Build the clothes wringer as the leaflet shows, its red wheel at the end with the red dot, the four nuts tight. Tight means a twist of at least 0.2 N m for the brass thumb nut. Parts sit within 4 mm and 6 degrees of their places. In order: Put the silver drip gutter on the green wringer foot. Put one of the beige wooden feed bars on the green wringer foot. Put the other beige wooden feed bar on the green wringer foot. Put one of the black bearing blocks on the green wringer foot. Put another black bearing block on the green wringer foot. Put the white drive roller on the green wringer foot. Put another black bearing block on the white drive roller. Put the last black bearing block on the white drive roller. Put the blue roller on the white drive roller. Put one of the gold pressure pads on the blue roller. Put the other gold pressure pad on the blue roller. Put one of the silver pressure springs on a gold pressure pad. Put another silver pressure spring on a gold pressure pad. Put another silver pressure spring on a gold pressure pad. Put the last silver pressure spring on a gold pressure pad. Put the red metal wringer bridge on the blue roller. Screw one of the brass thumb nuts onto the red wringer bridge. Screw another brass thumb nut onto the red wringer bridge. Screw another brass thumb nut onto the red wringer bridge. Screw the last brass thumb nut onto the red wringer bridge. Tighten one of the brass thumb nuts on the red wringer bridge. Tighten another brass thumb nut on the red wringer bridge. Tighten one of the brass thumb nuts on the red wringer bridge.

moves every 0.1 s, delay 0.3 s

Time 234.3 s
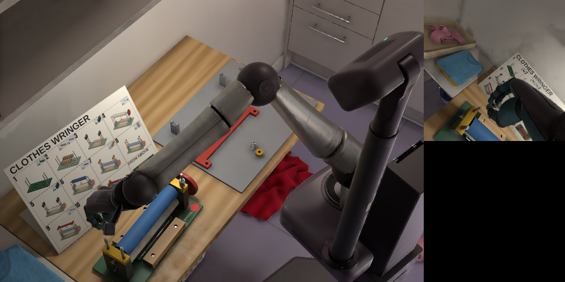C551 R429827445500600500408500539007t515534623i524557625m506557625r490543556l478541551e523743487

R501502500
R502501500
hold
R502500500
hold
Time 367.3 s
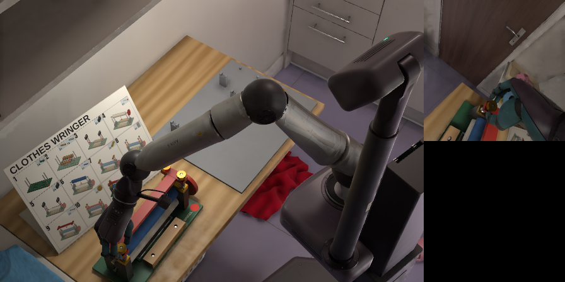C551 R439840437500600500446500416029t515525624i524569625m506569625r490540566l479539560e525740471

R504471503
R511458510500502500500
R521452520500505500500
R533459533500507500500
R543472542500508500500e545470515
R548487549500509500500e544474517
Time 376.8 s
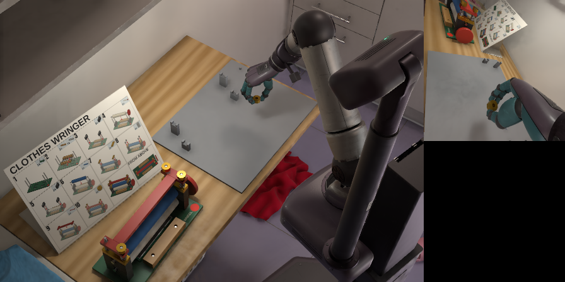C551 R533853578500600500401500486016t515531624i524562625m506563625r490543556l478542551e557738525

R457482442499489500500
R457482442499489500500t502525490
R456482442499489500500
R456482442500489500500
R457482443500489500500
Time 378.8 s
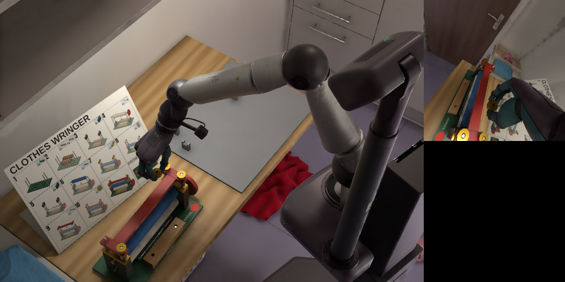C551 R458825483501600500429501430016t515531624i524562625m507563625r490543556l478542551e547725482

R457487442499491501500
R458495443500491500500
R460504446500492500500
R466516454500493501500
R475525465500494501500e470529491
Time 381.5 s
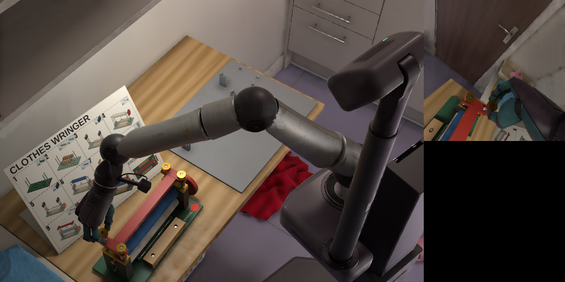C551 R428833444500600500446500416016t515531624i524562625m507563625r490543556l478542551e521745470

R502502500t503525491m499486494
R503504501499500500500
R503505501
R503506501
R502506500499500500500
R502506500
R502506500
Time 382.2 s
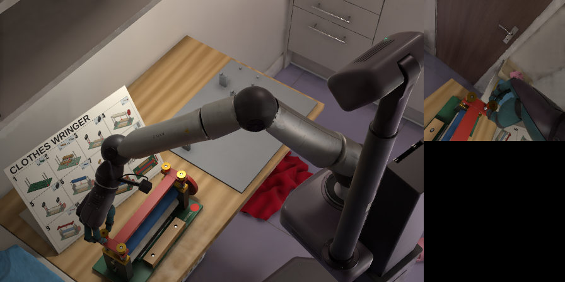C551 R428834444500600500446500416016t516531624i524562625m506563625r490543556l478542551e521745470

R502506500t502524491m499487494
R502507500
R501506500
hold
hold
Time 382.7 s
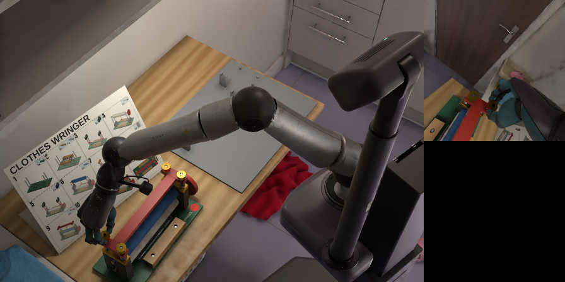C551 R429837444500600499446499416016t516531624i524562625m506563625r490543556l478542551e520746471

hold
R502500500501500500500t502519494i498491497m500490496
R501501498502500500500t500506498i499497499m500496499
R498502494t500499500i500501500m500501500
R497502489t500497500i500503500m500503500
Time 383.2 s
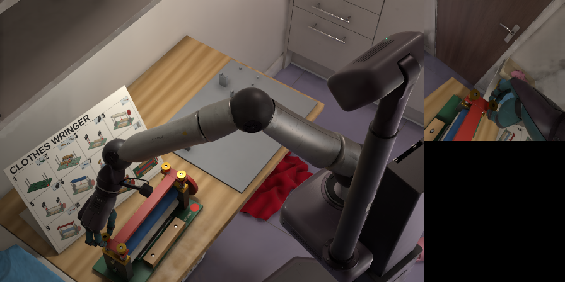C551 R428839444500600499446499416016t516531624i524562625m506563625r490543556l478542551e519747471

R504501482t500498500i500504500m500504500
R515500479m500502500
R526499492
R529498511t502507499e516482512
R511499524t501503499r500499502l500499501
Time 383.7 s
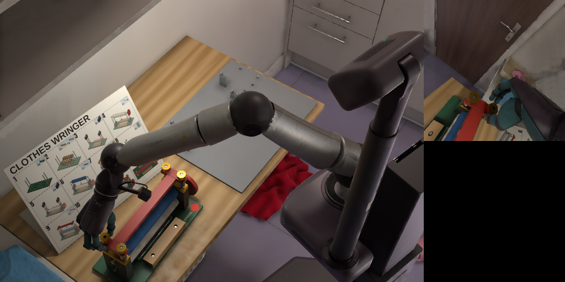C551 R428839441501600501446501416029t514522625i524566625m506566625r490543556l478542551e519747468

R489499526t500500499m500501500r501497503l500500503
R473500525t499499500r500498506l500499504
R465500527
R468501510m499492498
R475500489m500495499r500500502l501500501
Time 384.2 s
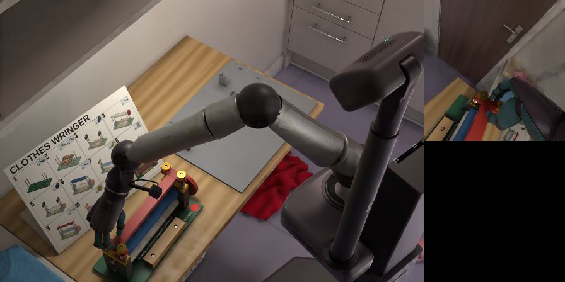C551 R433839444500600500447500415027t516527624i524567625m507573626r490541558l478541553e522743471

R495499475i499492499m500499500l501500501
R514499473i500499500r500500502l500500502
R527498476r500500502
R531498479m500501500r500500502
R535499492t507503500l501500501e518478503
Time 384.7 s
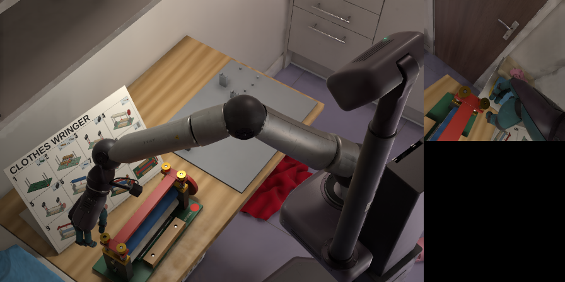C551 R422839445501600500446501416025t515526624i524567625m506566625r490540563l478541556e515752470

R532499510t508508500
R512499524l501499501
R489499526t500501500l500499501
R472500525t499499500
R465500526l500499501
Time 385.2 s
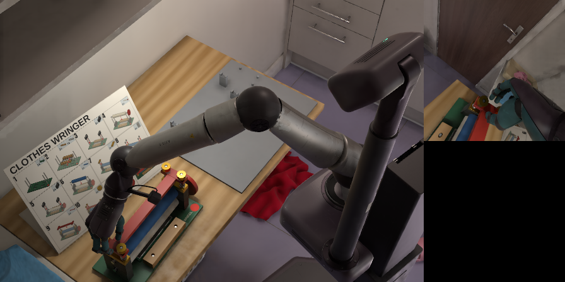C551 R435839441500600501446501416025t516527624i524567625m506567625r490540565l479540558e522743469

R468500509m499492498
R475500489i498494499m500495499
R495500475i498493499m500499500
R514499474i499499500r500500501
R527498476e515481493
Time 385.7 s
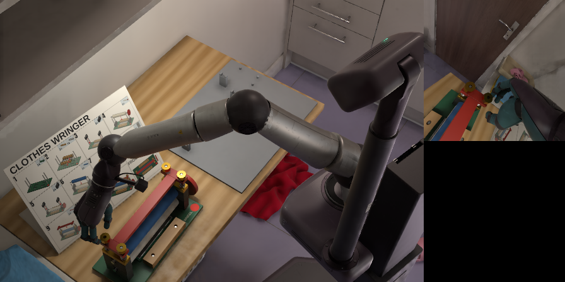C551 R424839449501600500446500416027t516526624i524570626m506567625r490540565l478539559e517749472

R532498479i500501500m500501500
R535499492
R532499510t507508499
R511499524
R489499526t500501500
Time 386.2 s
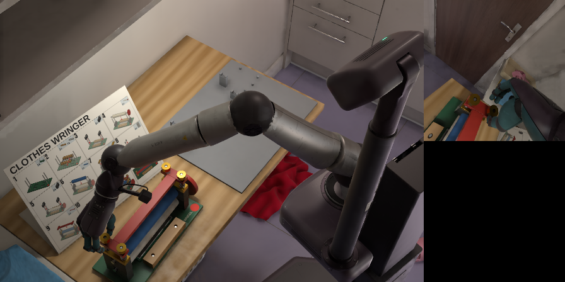C551 R430839440500600500446501416032t512520625i523567625m506567625r490540566l478539560e519747468

R473499525
R466500526m499496499
R468500509m499492498
R475500489i499493499m500495499
R495500475i499493499m500499500e495507490
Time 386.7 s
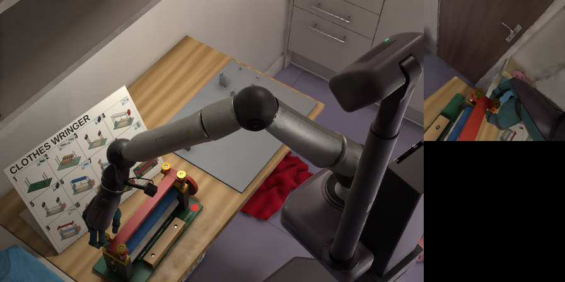C551 R430839446501600500447500415030t515527624i524570626m507573626r490540566l478539560e520745471

R515499473i500498500
R527498476i500501500
R532498479i500501500m500501500
R534499492t506503500
R532499510t508507499
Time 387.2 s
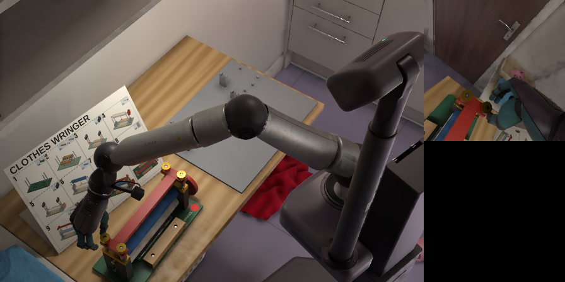C551 R425839443500600501446501416026t511525624i523566625m506567625r490540566l478539560e516751469

R511499524
R489499526t500501500
R473499525
R466500526
R468500509m499492498
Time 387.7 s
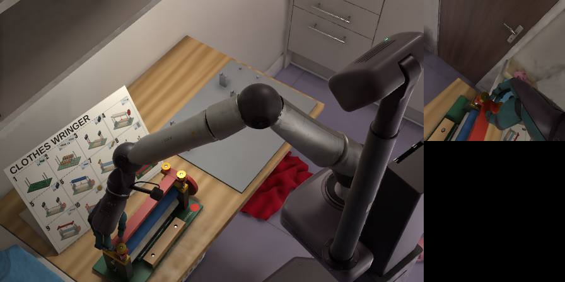C551 R435839443500600500446500416026t517527624i523567625m507569625r490540566l478539560e523742470

R475500489i499493499m499495499
R495499475i499493499m500499500e495507490
R514499473i500499500
R527498476
R532498479
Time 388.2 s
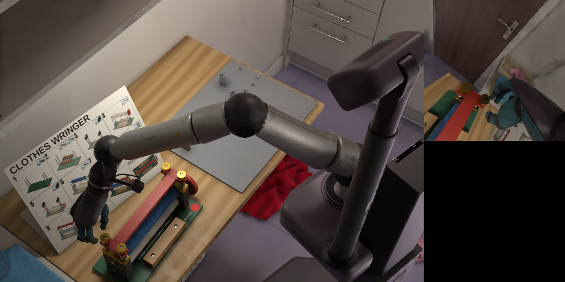C551 R423839447501600500446501416025t515526624i524567625m506566625r490540566l478539560e516751471

R535499492t506503500
R532499509t508507499m500501500
R511499524
R489499526t500501500
R473500526
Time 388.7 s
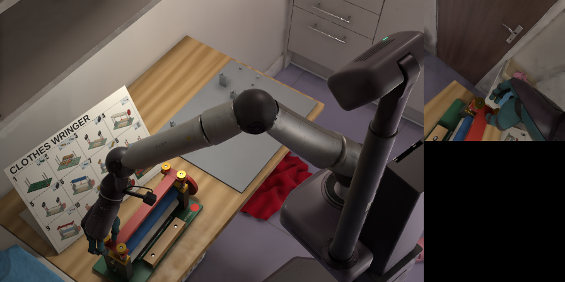C551 R432839439500600500446500416027t514525625i524567625m506567625r490540566l478539560e520745468

R466500526m499496499
R468500509m499492498
R475500489m499495499
R495500476i499493499m500499500e495507490
R515499474i500498500
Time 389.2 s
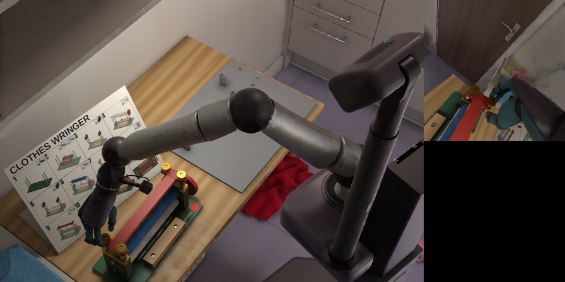C551 R427839448501600500447500415030t515527624i525574627m506569625r490540566l478539560e519747471

R527498476m500501501
R532498479i500501500
R534499492t506503500
R532499509t507507500
R511499524
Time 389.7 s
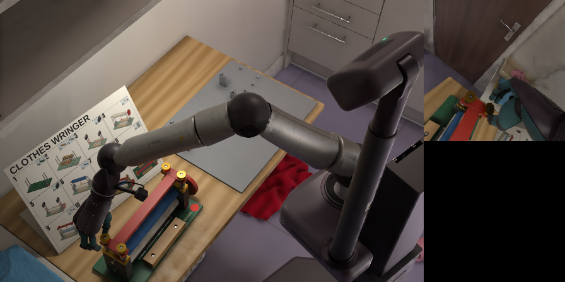C551 R427839442500600501446501416030t509522625i524566626m506567625r490540566l478539560e517749469

R489499526t500501500
R473500525
R467500528t499499500m499496498
R473500517m499492497
R481499503i498493499m500495498e488516501
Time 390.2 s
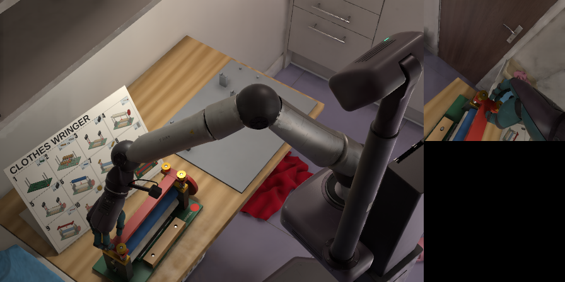C551 R434839444500600500446500416027t516527625i524567625m507571627r490540566l478539560e522743470

R491499493i498491499m500499500
R497499491m500501501
Ri501500500
Ri501501500
hold
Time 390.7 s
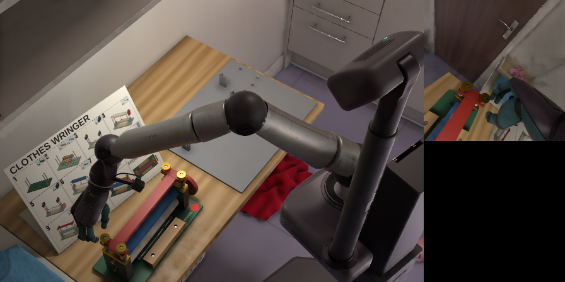C551 R423839448501600500446501416025t515526625i523566625m506566625r490540566l478539560e516751472

Ri500501500
R499499496
R494499489
R499499484
R512499482
R525499482
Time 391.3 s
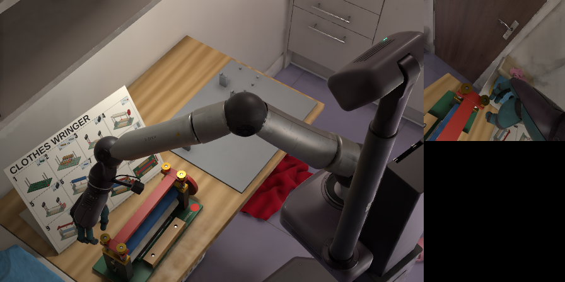C551 R423839447500600500446501416026t515526625i524567625m506567625r490540566l478539560e516751471

R531498479
R534499485t505501500
R536499501t509505500
R523499518t507509499
R500499526t501503500
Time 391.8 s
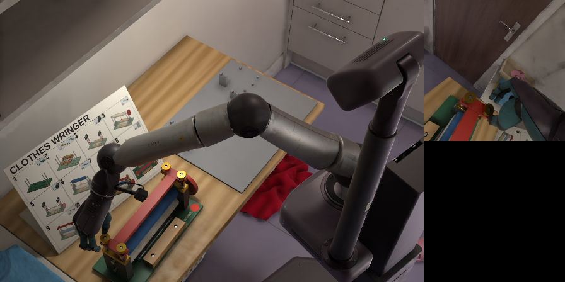C551 R427839442500600501446501416031t508521625i524567626m506567625r490540566l478539560e518748468

R479499526t499500500e485516512
R468500527e479524512
R467500520m499494498
R470500498m499492498
R484500481i498492499m500498500
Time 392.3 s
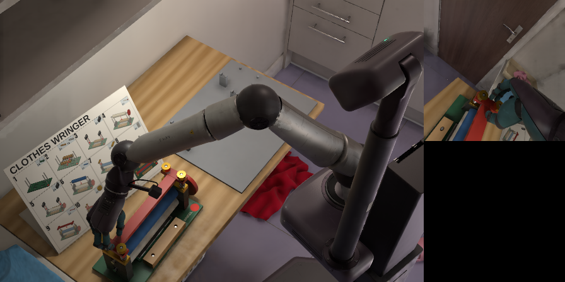C551 R434839444500600500446500416027t516527625i524567626m507571626r490540566l478539560e521744470

R505499473i499496499
R522499475i500499500m500501500
R530498477
R534499485i500501500
R535499501t508506499
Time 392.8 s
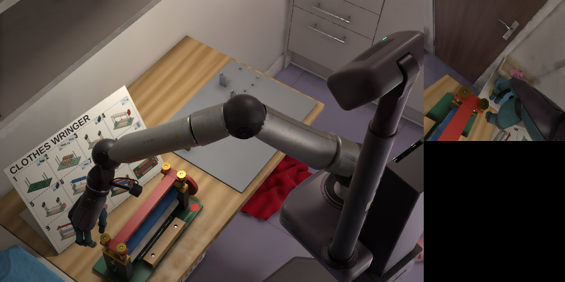C551 R423839444501600500446501416025t515526625i524567625m506567626r490540566l478539560e515751469

R523499518t506508499
R500499526t501502500e498502515
R479499525t499500500
R468500527
R466500520m499494498
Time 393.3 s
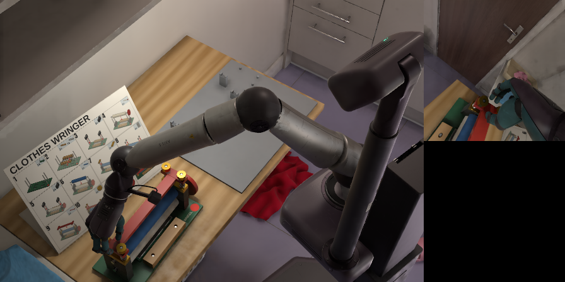C551 R434839441500600500446500416026t516526624i524567625m506567625r490540566l478539560e523743469

R470500499m499492498
R484500481i498492499m500498500
R505499473
R522499475i500499500m500501500
R530498477m500501500
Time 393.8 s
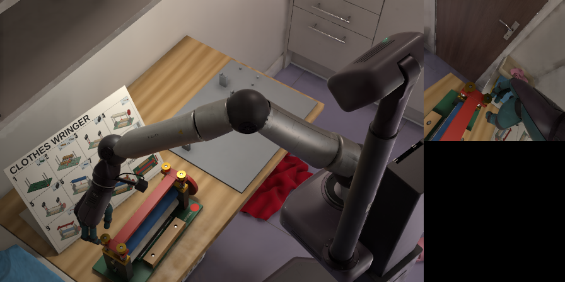C551 R424839449501600500446500416027t515527624i524570626m506567625r490540566l478539560e516750472

R534499485i500501500
R535499501t508506500i500501500e519478508
R523499517t507508499
R500499526t501502500
R479499526t499500500
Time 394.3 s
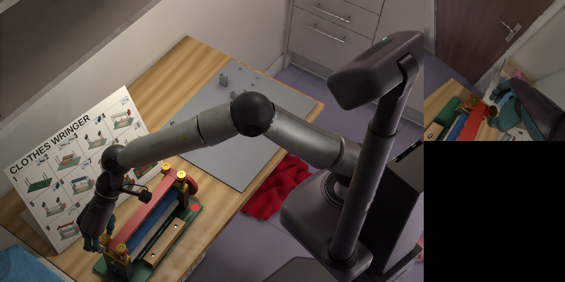C551 R430839440500600500446501416032t511520625i524567625m506567625r490540566l478539560e520746467

R468500527
R468500524m498496499
R479501508m499492498
R493499494i498492499m500497499
R507499483i499493499m501500500
